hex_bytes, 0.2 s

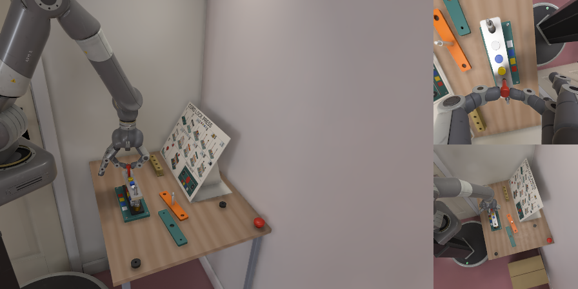R -298 622 945, -4 100 -2, -98 -5 -21, 13, tips 0 -21 157, 30 96 176, 0 15 159, -30 95 176. Base. Camera 1543, 4 46 89, 100 -9 0

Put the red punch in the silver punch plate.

800802840800800800FFF800800800800800800800800800800800800800800800
